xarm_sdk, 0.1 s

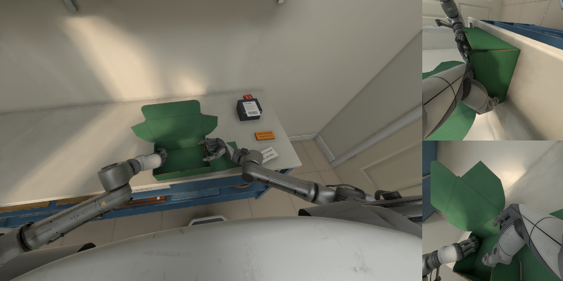R 468 -18 880, -10 99 -9, 99 9 -10, 51, tips 11 5 134, 18 97 136, 7 47 79, -11 44 70. L 498 204 838, 78 8 -62, -2 99 10, 4, tips 17 -42 131, 24 -63 133, 6 -62 133, -11 -63 130. Base. Head -8 56. Camera 120 -10 1478, 55 -8 -83, -14 -99 0
right.set_servo_cartesian([468.0, -17.9, 880.5, -130.7, -82.2, 46.1])
right.set_gripper_position(417)
right.move_thumb(11.2, 5.1, 133.7)
right.move_index(18.4, 97.3, 136.3)
right.move_middle(7.0, 47.1, 78.9)
right.move_ring(-10.6, 43.5, 70.4)
left.set_servo_cartesian([498.1, 204.3, 838.5, 170.8, 50.9, 173.8])
left.set_gripper_position(33)
left.move_thumb(17.4, -42.3, 131.4)
left.move_index(24.3, -63.4, 133.2)
left.move_middle(6.1, -61.6, 132.7)
left.move_ring(-10.9, -63.2, 129.6)
base.move(0.0, 0.0, 0.0)
head.move(-8.0, 56.1)

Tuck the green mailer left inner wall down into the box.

right.set_servo_cartesian([468.1, -18.1, 875.8, -129.4, -82.0, 44.9])
right.set_gripper_position(443)
right.move_thumb(11.2, 2.5, 133.4)
right.move_index(16.4, 98.7, 135.6)
right.move_middle(7.1, 47.2, 78.7)
right.move_ring(-10.5, 43.5, 70.1)
left.set_servo_cartesian([497.6, 202.0, 832.6, 170.5, 50.8, 173.8])
left.set_gripper_position(5)
left.move_thumb(7.4, -60.3, 124.4)
left.move_index(23.5, -57.8, 131.6)
left.move_middle(6.5, -52.6, 129.0)
left.move_ring(-10.9, -63.6, 129.6)
base.move(0.0, -0.1, 0.0)
head.move(-8.0, 55.9)
